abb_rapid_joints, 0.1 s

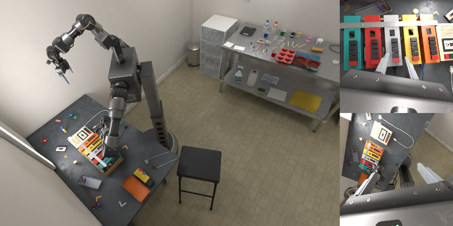R joints 156 -12 -133 85 -26 68 -157, 455 42 657, 0 0 -100, 0 -100 0, 110. L joints 24 54 -80 136 10 -101 99, 345 318 179, 44 33 -84, 52 -85 -6, 38. Torso joints 913. Base. Camera -288 1184 1511, 2 -62 -78, -99 8 -10
T_ROB_R: MoveAbsJ [155.9,-12.0,-133.4,84.9,-26.2,68.0,-157.4], vmax, fine, tool0;
T_ROB_R: g_MoveTo 110.0;
T_ROB_L: MoveAbsJ [23.6,53.7,-79.5,135.8,9.9,-101.5,98.8], vmax, fine, tool0;
T_ROB_L: g_MoveTo 38.3;
Set_torso [913.5];
Set_base [0.0,0.0,0.0];

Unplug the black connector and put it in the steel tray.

T_ROB_L: MoveAbsJ [19.8,49.1,-80.4,134.8,11.2,-102.0,106.0], vmax, fine, tool0;
Set_base [0.3,0.0,0.0];
